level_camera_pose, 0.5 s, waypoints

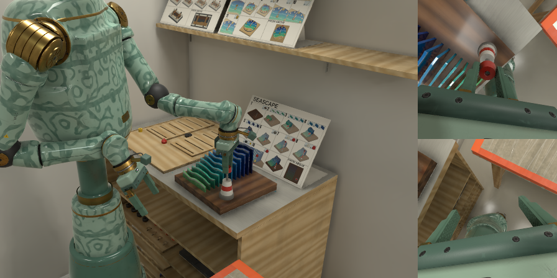R -183 673 1011, 49 87 -8, -16 0 -99, 110. L 71 670 1222, 1 100 -1, -39 0 -92, 30. Base. Camera 1707, 0 41 91, 100 -1 0
R454668503549587492484500401110 L518668555501600499461500408030 B500500500

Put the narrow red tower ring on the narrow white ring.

L518676556501600499461500408000
